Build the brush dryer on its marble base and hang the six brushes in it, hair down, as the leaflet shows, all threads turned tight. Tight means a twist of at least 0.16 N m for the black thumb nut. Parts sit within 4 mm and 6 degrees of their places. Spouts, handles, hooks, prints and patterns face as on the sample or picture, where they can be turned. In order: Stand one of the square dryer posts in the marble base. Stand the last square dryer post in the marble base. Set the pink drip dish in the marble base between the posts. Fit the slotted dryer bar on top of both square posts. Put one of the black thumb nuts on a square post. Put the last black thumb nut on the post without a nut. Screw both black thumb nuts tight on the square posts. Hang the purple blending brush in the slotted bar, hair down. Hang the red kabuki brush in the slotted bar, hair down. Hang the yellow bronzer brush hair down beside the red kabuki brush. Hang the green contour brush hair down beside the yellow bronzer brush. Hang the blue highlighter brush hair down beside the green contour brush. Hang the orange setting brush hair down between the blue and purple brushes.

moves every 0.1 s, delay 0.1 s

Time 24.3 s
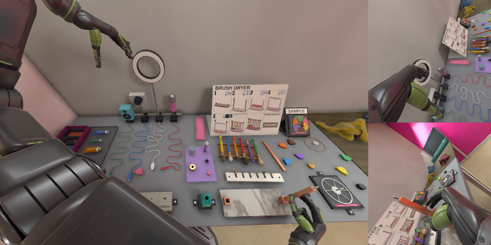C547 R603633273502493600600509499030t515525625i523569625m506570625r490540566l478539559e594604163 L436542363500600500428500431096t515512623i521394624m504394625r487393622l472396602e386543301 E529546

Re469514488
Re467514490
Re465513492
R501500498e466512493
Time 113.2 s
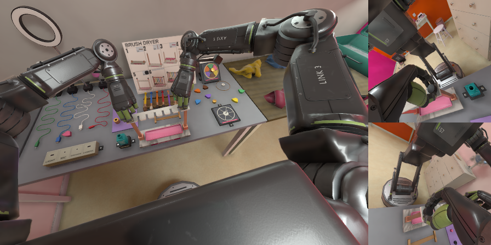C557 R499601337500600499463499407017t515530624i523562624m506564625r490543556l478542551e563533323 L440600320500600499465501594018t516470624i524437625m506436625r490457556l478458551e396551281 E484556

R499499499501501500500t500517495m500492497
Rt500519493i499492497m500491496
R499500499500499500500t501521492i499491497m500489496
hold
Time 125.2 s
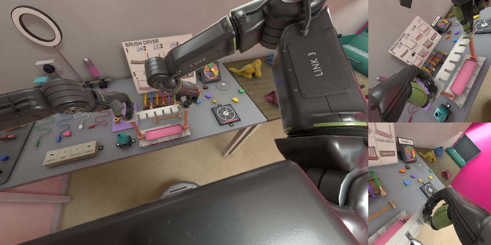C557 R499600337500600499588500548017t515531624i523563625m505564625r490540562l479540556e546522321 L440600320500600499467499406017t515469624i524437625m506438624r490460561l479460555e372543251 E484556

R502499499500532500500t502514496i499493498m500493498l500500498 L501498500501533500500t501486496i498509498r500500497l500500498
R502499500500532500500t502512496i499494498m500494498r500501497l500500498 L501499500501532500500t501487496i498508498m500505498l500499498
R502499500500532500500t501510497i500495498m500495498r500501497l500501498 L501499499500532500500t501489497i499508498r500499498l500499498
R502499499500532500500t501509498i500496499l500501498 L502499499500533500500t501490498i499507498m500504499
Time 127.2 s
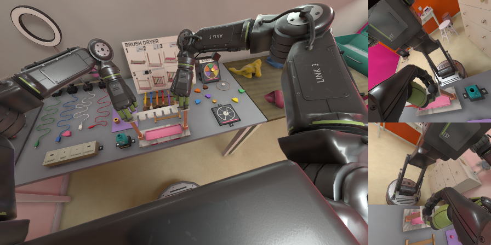C557 R499600337500600499466499406018t515530624i523563625m506564625r490543556l478542551e562531322 L440600320501600500462501593019t515470624i524437625m507437625r490457556l478458551e397551281 E484556

R500499499500507500500i500495499 Lm500504499
Rt501509498 Lt501490498
Rt500508498i500496499m500496499 Lt501492498i499505499m500503500
Rt500506498i499497499m500497499
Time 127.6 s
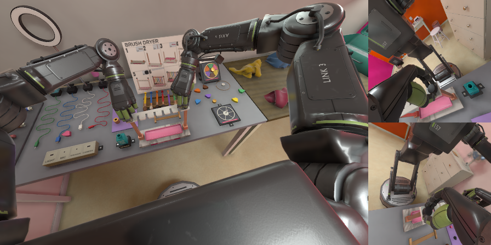C557 R499600337500600499460499408018t516530624i524563625m506564625r490543556l478542551e564531322 L440600320500600499468501595019t515470624i524437625m507437625r490457556l478458551e398547282 E484556

Rt500505498i499498499m500498499r499500501l501499501 Lt501493498m500502499
Rt500504499r500500502l501499502 Lt501494499i499505499
R500499498t500506499m500497499 L499500498t501495499i499504499m500501499r500501501l500500501
Rt501510498i499495499m499495499r500500501 Lr500501502l501501502
Rt501514496i499494498m499493498r500500499 Lt502495499r500501502
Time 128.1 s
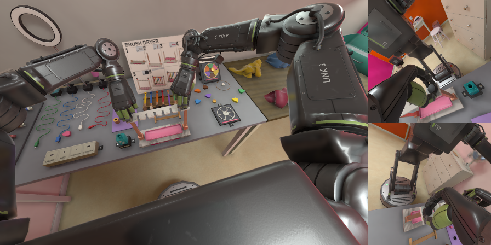C557 R499600337500600499461499408019t515530624i524563625m506564625r490542558l479541552e564531322 L440600320500600499467501595019t515471624i524437625m507437625r490457557l478458551e397547282 E484556

Rt501513496l500500499 Lr500501502l501501502
Rt501512497i499494499m500494498 Lt502494499
Rt500506499i500497500m500497499 Lt501497499i499502499m500501500
R500498499500499500500t500499500i500500501m501500500r500500501l500500501 L501499499500499500500t499500500i500500501m500500501r500499499l500500499
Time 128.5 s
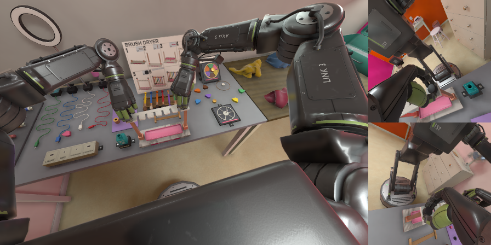C557 R499600337500600499461499408018t515530624i524563626m506564625r490542557l478541552e564531322 L440600320500600499467501595020t515471624i524437625m507437625r490459559l479460554e398547282 E484556

R500498499500498500500t500498500i500502500m500502500 Lt500502500i500498500m500498500
R500498499500498500500t500496500i500504499m500504500 L500498499500498500500t500504500i500496500m500496500
R500498499500488500500t500494500i500507499m500507500r500500502l500500502 L499498499500487500500t500507500i500492499m500493499r500501501l500500502
R500498498500469500500r500498503l501499504e471502505 L499498499501469501500t500505500i500494500m500494500r500502503l501502503
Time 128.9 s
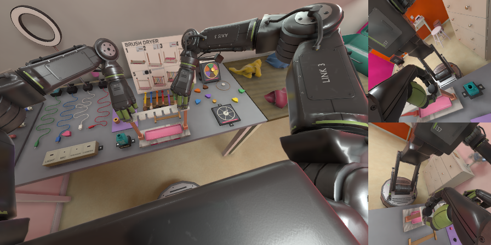C557 R499600337500600499465499407025t515527624i524566625m506567625r490542558l478541553e563531322 L440600320500600499464501593026t515474624i524433626m507434625r490458558l479460553e397547282 E484556

R499498498500456500500m500503500r500498504l500500503 L499498499500456501500r500502504l501502503
R498498498500452500500r500498504l501498503 L498497499500452500500r500502503l501501503e471500474
R499498498500451500500l501498503 L498497499500451499500r500501503l500500502
R501498498500451500500r500500502 L500497499501451500500l500500502e471496467
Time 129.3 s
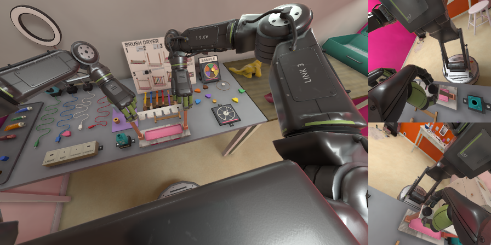C557 R499599337499600499536499407034t515523624i524571625m506572625r490540563l479539558e548531324 L440599320500600499411500545035t515478624i524428626m507429625r490461563l479461557e384547270 E484556

R501499499501451500500r500500502l500500502 L501498499501451500500r500500502
R501499499501451500500e481491497 L501498499500451500500l500500502
R501499499500453500500r500500502 L500499499500453500500r500499502
R501499500500456500500 L501498500501456500500e488484476
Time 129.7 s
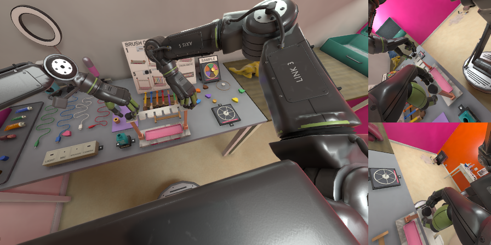C557 R499599337499600499585500447034t515522624i524571625m506571625r490540565l479539559e542529323 L440599320499600499401499483035t515478624i524428626m507429625r490461565l479462559e376546259 E484556

R501500500500459500500 L501499500501458500500e493479481
R501500499500462500500 L502498500501462499500
R502500499500465500500 L502499499500465499500
R501499499500466500500 L502500499499466500500
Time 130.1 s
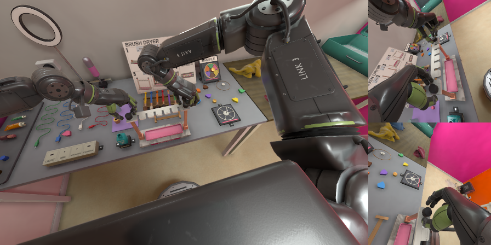C557 R499600337500600499599500511034t515522624i524571625m506571625r490540566l479539560e542525322 L440599320500600500433500426035t515478624i524428626m507429625r490460566l479462559e372536249 E484556

R501499499500466500500 L502500499500465500500e501505504
R501500500500465500500 L502500499500464500500e500521508
R501500500500462500500 L500500500500460500500e505524516
R501500499500457500500e524490496 L501500500500455500500
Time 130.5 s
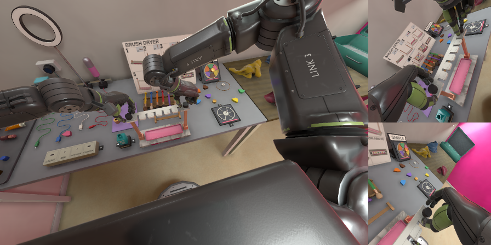C557 R499600337500600499579500561034t515522624i524571625m506572625r490540566l479539560e548521321 L440600320500600499480499402035t515478624i524428626m507429625r490460566l479462559e373542253 E484556

R502499498500465501500 L502498500501464500500
R502499498500484501500 L503498500501483500500
R501500499500497500500 L501499500
hold
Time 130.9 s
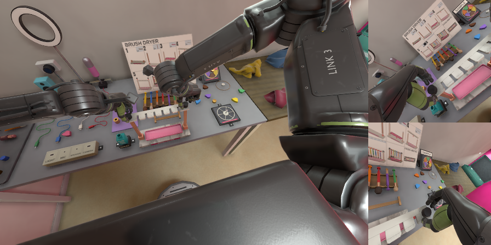C557 R499600337500600499556501583034t515522624i524571625m506571625r490540566l479539560e553519320 L440600320500600500513500401035t515478624i524428626m507429625r490460566l479462559e375542259 E484556

L499499499
hold
Rt500505500i500496500m500495500 Lt500495500i500506500m500505500
hold
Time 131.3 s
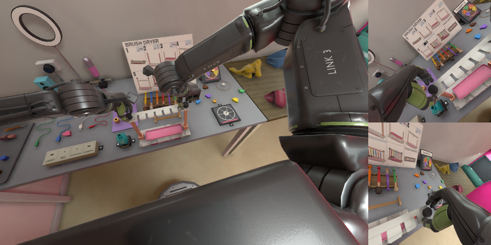C557 R499600337500600499557501582032t515523624i524570625m506570625r490540566l479539560e553519320 L440600320500600500513500401033t515477624i524430626m507430625r490460566l479462559e376542259 E484556

R501499499500501500500t500505500i500496500m500495500 L501499499500501500500t500495500i500506500m500505500
R501499499500502500500t500504500i500496500m500496500 L501499499500502500500t500496500i500504500m500504500
Rt499500500i500501500m500499500 Lt500499500i500501500m499500500
R501499499500502500500t501512497i499495499m500494498r500501499l500500499 L500499499500501500500t501489497i499506498m499505498r500500499l500499499
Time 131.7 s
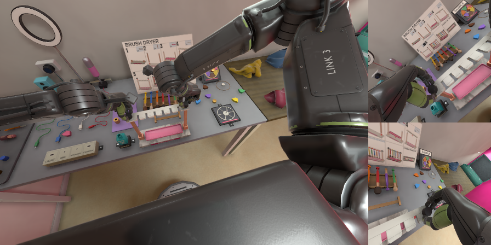C557 R499600337500600499558501581022t515528625i524565625m506565626r490540566l479539560e553519320 L440600320500600500511500401023t515473625i524435626m507435625r490460566l479462559e376542258 E484556

R501499500500505500500t502522493i499491498m500490496r500500497l501500497 L500498499500505500500t502478493i498512496m499510496r500500497l501499498
R501499500501516500500t501513496i499494499m500493497 L501498499500516501500t503474490i498514495m500512495l501500497
R500498499501526500500t501513496i499494498m500493497r500500497l501500497 L501498499500526501500t503477492m500510496r500500497l501500497
R500498498500531500500t501513496i499493498r500500497l500500497 L499498499500531500500t502478492i498513496r500500497
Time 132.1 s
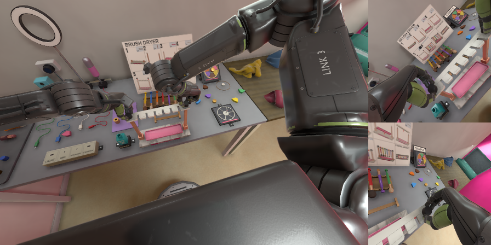C557 R499600337500600500575500566018t515531624i524565625m506564625r491540563l479539556e548521321 L440600320499600499489499401017t516469623i524437625m506437624r491460563l479461556e373543254 E484556

R500499499500532500500i499494498 L500497499500533499500t501480493l500500498
R501499499500533500500t501512496r499500497l500500498 L501498499501533500500t501483494i498511497m500508497r500500497l500500498
R502499499500532500500t501511497i499495499m500494498r499500497l500501498e487505501 L501498500501532500500t500485496i498509498m500506498l500500498
R502499500500532500500l500501498 L501498500500532500500t500487497i498508498m500505499r499500497l500499498
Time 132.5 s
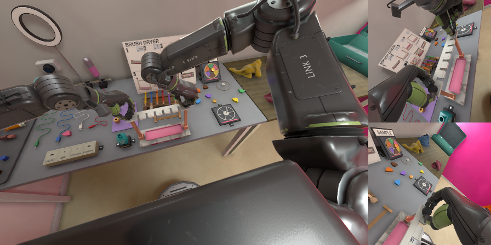C557 R499600337500600499597500524018t515531624i524564625m506564625r490540559l479540553e543524322 L440600320500600500444500417018t516470624i524437626m506437624r491460560l479461554e371544249 E484556

R502498500500532500500t500510497m500495498r500501498l500501498 L501499499500533500500t500489497i498507498m500504499l500499498
R501499499500532501500i499496499 L502499499501533500500t500491498i499506498m500503499r500499498
R501499499500532501500r500501499l500501499 L502499498500533500500t499494498i499505498m500502499l500499499
R502499499500532500500e499507502 L502499498500533500500t499496499i499504499m500501500r500498499e508507516
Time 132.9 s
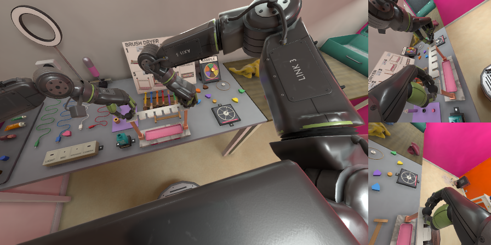C557 R499600337500600499598500481019t515531624i524565625m506564625r490540557l478541552e541526322 L440600320500600500415500447019t515470624i524437626m506437625r490459557l479460552e371546250 E484556

R502499499500532500500t501509497r500501499l500501499 L502500499500533500500t499497499i499503499r499498500l500499501
R502499499500532500500 L502499499501532500500t500495499i499504499r499499501
R502499500500532500500r500501499 L502500498500532500500m500502499r500500501
R501499499500532500500t501511497i499495498r500502499 L502500498500533500500t500493498
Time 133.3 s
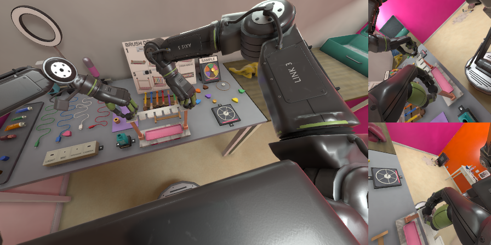C557 R499600337500600499574499433019t515530624i523565625m506564625r490541556l478542551e542530323 L440600320500600500400500499020t515471624i524436625m506437625r490458558l478459553e377550260 E484556

R501499499500532500500t502513497i499494498m500494498 L502500499500533500500r500500499l501500499e518501526
R502499499500532500500t502514496m500493497 L501500499500532501500r500499499
R502499499501532501500t502515496i499493498m500492497 L501499499501532501500t500491498i499506499m500503499l500500499
R502498499501532501500t502516495i499492498m500491497 L502499498501532500500t500489497i499507498m500505498r500499499
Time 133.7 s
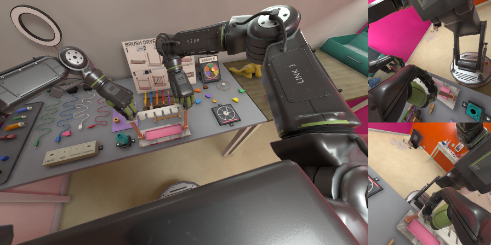C557 R499600337500600499535499406018t515531624i523564625m506564625r490543556l478542551e548532324 L440600320500600500411500546019t515471624i524437626m506437625r490457557l479459552e384551270 E484556

R501498499500532500500t502515495m500492497e518500500 L502500498500532500500t500488497l500500499
R501499499500532500500t501514496i499493498 L502500499500532500500t500489497
R501499499500531500500 L501500499500532500500i499506498m500503498
R501499499500531500500 L501500498500532500500e522495519
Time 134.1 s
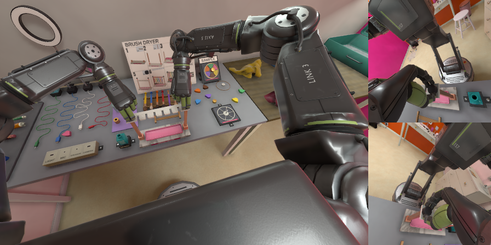C557 R499600337500600499487499401018t515531624i524564625m506564625r490543556l478542551e557532323 L440600320501600500443501582019t515471624i524437625m506437624r490457556l478459551e393552278 E484556

R501499499500529501500t501513496i499494498m499493498 L501500498500529501500e521487516
R501499498500518501500 L501499499501518501500t501488497m500504499r500500499
Rm500494498 Lt501486496i499507498m500505499
Lt501485496i499508498
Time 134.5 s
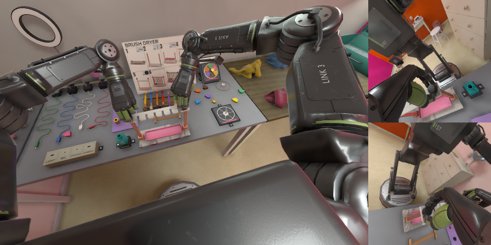C557 R499601336499600499461499408018t515531624i524564625m506563625r490543556l478542551e564532322 L440600320500600500468500595018t515470624i524437625m506437624r490457556l478459551e397549282 E484556

Lt501486496m499506498
Lt501487496
Rt501511497i499495499 L500500499t501489497i498506498m500505498
Rt501505499i499498500m500497499 Lt500495499i499503499m500502499
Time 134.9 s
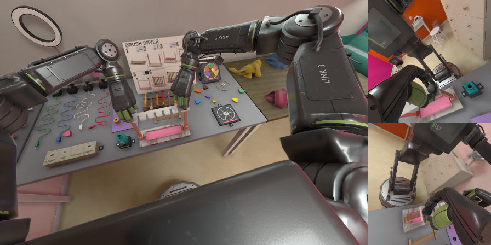C557 R499601337499600499461499408018t515531624i524564625m506563625r490543556l478542551e564532322 L440600320500600500468500595018t514470624i524437625m506437625r490457556l478459551e398549282 E484556

R500498499501499500500t500499500i500501500m500501500 L500499499500499500500t500501500i500499500m501500500
R500498499501498500500t500498500i500502500m500502500 L500499499500498500500t500502500i501498500m500497500
R500498499500498500500t500496500i500504500m500504500 L500498499500498500500t500504500i500496500m500495500
R500498499500486499500t500494500i500506500m500507500r500498502l500499502 L500498499500486500500t500506500i500492500m500493500r500502502l500501501
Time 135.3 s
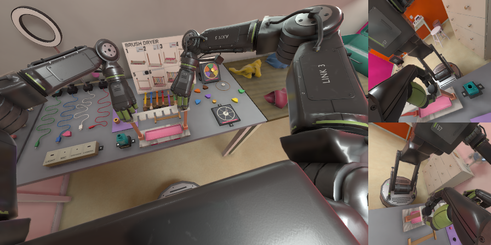C557 R499600337499600499463499407022t515528624i524566625m506565625r490543556l478542551e564531322 L440600320500600500466500594022t514472624i525435625m506435625r490457556l478459551e397549282 E484556

R500498499500467500500r500499504l500499503 L499498499500467500500t501505500r500501504l500501503e482499486
R499498498500455500500i500502500m500503500r500497505l501498506 L498498498500455500500i500496500m500497501r500503505l500500505
R498498498500452500500r500499506l500500504e460501503 L498497498500452500500r500501506l500500504
R499498498500451499500l500500502 L499497499500451499500l500501502e470497469
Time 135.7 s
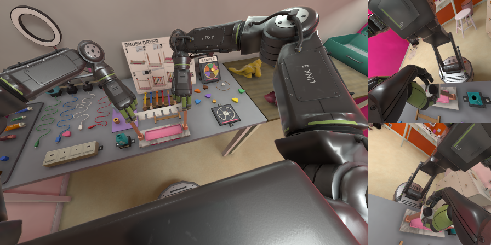C557 R499600337499600499521499402033t515523624i524571625m506571625r490540561l478540556e551532324 L440600320499600499419500559034t515478624i524428625m506429625r490460561l478459555e387548273 E484556

R500498498501451499500r500501503l500500502 L500497499501451500500r500499503l500500502
R501498499501452500500r500500502 L500498499500451500500r500500502
R501499499500452500500r500500502 L501498499500451500500r500500502l501500502
R501500499500453500500l501500501 L501499500500453500500l501501503e483489471
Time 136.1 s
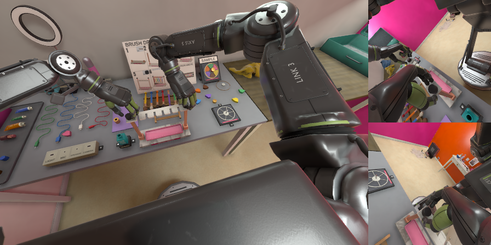C557 R499599337500600499581500441033t515523624i524571625m506571625r490540565l478540558e542530323 L440599320499600499401499490034t515478624i524428625m506429626r490460565l478460557e376546259 E484556

R501499500500455500500 L501499500501456500500r500500501l500500501e488480475
R501499500500459500500l500500501 L501499499501459500500l500501501
R501500499500463500500i500501500l500499501 L502499499500463499500
R501500499500466500500 L502499500500465499500e500482494
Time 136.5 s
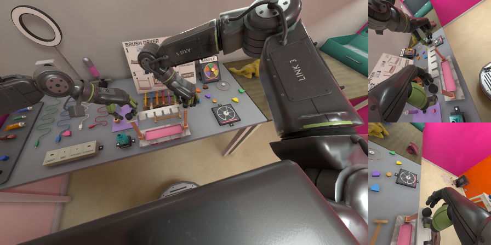C557 R499600337500600499600500493033t515523624i524571625m506571625r490541566l479540559e541527322 L440600320499600500420499439034t515478624i524428625m506429626r490460566l478460559e372540251 E484556

R501499499500466500500 L502499500500465500500e502490500
R501500499500465500500 L502499499500465500500e500508503
R502500499500465500500 L502500499500464500500e500522508
R501499499500461500500e518490497 L501500500500459500500e505522517
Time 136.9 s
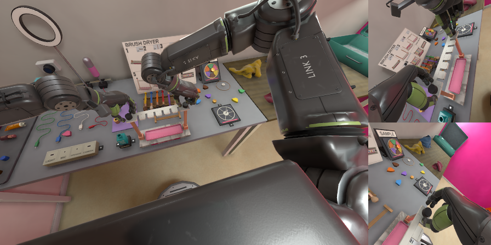C557 R499600337500600499590500544034t515523624i524572625m506571625r490541566l479539559e544524322 L440600320500600499461499408034t515478624i524428625m506429626r490460566l478461559e372537250 E484556

R501500499500456500500 L501500500500455500500
R502499499500467500500 L502498500501466500500
R502499499500486500500 L502498500500485500500
hold
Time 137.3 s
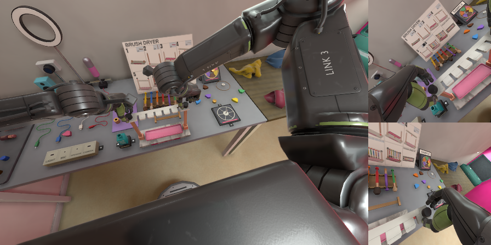C557 R499600337500600499556500583034t515523624i524572625m506571625r490541566l479539559e553520320 L440600320500600500513500401034t515478624i524428625m506429626r490460566l478461559e375543258 E484556

hold
L500500499500500501500
hold
R502500499t500504500i500496500m500495500 L501499499t500496500i499505500m500505500
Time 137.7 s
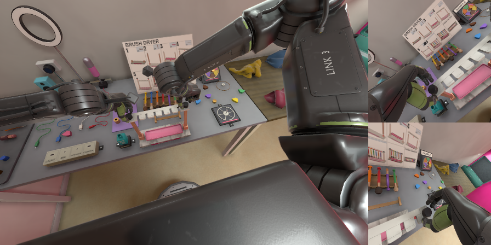C557 R499600337500600499556500583034t515523624i524572625m506571625r490541566l479539559e553520320 L440600320500600500513500401034t515478624i524428625m506429626r490460566l478461559e376543259 E484556

R502500499500501501500 L501498499500501500500
Rt500504500i500496500m500495500 Li500505500m500506500
R501499499500502500500t500504500i500496500m500496500 L501499499500501500500t500497501i500505500m500504500
Ri500496500m500497500 L500499499500502500500t500497501
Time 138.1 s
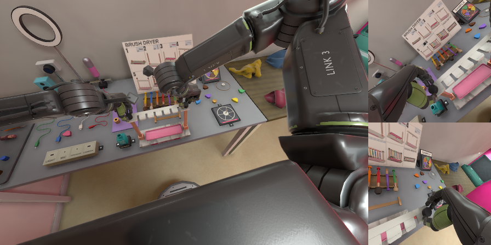C557 R499600337500600499558501582024t515527624i524567625m506565625r490541566l479539559e553520320 L440600320500600500512500401024t515474624i524434626m506435626r490460566l478461559e376543259 E484556

R500499500500502500500t500501500i499500500m500499500 Lt500496500
R500499500500506500500t501516495i499494498m500492497r500500499l500500499 L501499499500505500500t500494498i500504499m500504499
R501499499500517500500t503529488i498488495m499486493r500500497l501500497 L501498499500517500500t501490497i499506498m500506498r500500497l501500497
R501499499500527500500t502523492i499490497m499488495 L500498500500528500500t500493498i499505498m500505498
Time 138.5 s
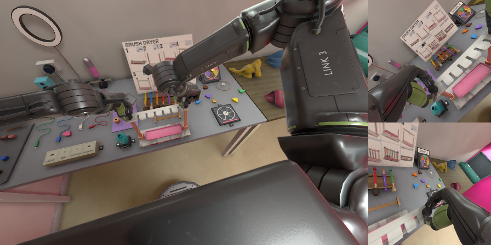C557 R499600337500600499564501577019t515530624i523564625m506564625r490541565l479539559e552521321 L440600320500600499504499400020t515472624i524436626m506437625r490460566l478461559e375543258 E484556

R500498499500532500500t502519493r500500497l501501497 L499498500501532500500t500491498i499506499r500500497
R500498499500532500500t502518494i499489497r500500497l501501498e482505501 L500498499501532500500t500490498m500505499r500500497l501499498
R501498499500532500500t501517494i499490497l500500498 L501498499500532500500t500489497m500505498l501499498
R502499499500532500500t501516495i498491498m500491496r500500497l500500498 L501498499500533500500t500490497r500500497l500500498e498498495
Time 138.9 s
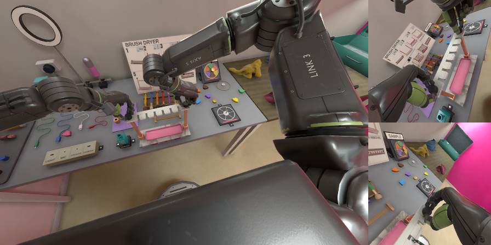C557 R499600337500600499594501534017t515531623i524564624m505563625r491540561l479540555e544523322 L440600320500600499453499412019t515471624i524437626m506438626r490460561l479460555e371544250 E484556

R502499500500532500500t501515495i498492498m500491497l500500498 L501498499501533500500t500493498i499504498m500504498r500500497l500500498
R502499500500532500500t501514496m500492497r499501497l500501498 L501499499501532500500t500495499i499503499m500502499l500500498
R502499499500532500500i499493498l500501498 L502499499500532500500t500496499r499499499l500499499
R502499499500532500500t501514496 L502499499500533500500t500495499r499498500
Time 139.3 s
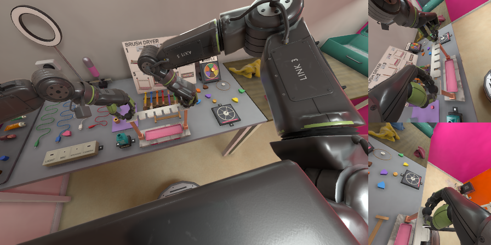C557 R499600337500600499599500486018t515531624i523564625m505563625r490541558l479540552e541527322 L440600320500600500418500443020t515472624i523436626m506438625r490460559l479460553e372545251 E484556

R501499499500532500500t502513496i499494498m501493497r500501498l500501499 L502499499500533500500i500504499
R501499499500532500500e499506502 L502499498500533500500l500500501
R502499499500532500500r500501499 L502499498500533500500
R502499499500532500500r500501499 L502500499501533500500
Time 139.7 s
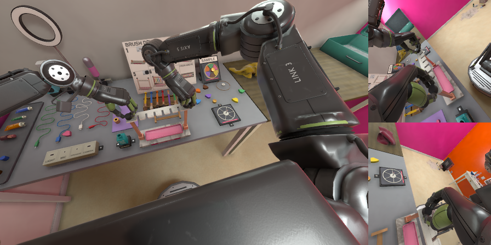C557 R499600337500600499585500447018t515531624i523564625m507563625r490542556l478541551e541530323 L440600320500600499402500482020t515472624i524437626m506438625r490458559l478459553e374549256 E484556

R502499499500532500500 L502500499501532500500e516503525
R502499499500532500500 L501499499500532501500
R502499499500531500500 L501499499500533501500
R501499499500532501500 L502500499500533500500
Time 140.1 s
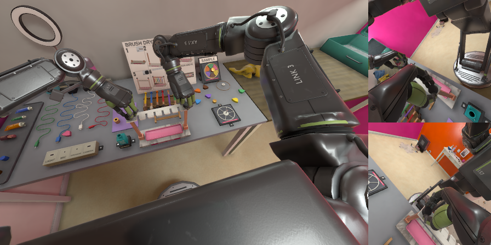C557 R499600337500600499545499411018t515531624i523564625m507563625r490543556l478541551e546533324 L440600320500600500407500536020t515472624i524437625m506438625r490458559l478459554e382551268 E484556

R501499499500532501500e517500500 L502500498500532500500
R502498499500532500500t501514496i499493498m499492497 L501500498500532500500e522499522
R502498499500532500500 L501500498500532500500
R501499499500532500500 L501500499501532500500
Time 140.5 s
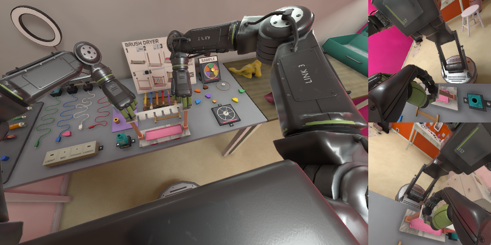C557 R499601337500600499498499400018t515531624i523564625m506563625r490543556l478541551e555532324 L440600320501600499435501576020t515472624i524437625m506438625r490458559l478459554e391552277 E484556

R501499498500532500500 L501500499501532500500t500494498
R500499498501528500500e515500499 L501500499500528501500e520487515
R500499499500516500500 L501500499500516501500t500493498m500503499l501500499
R501498499500505501500 Lt500490498i499505499m500504499r500500499
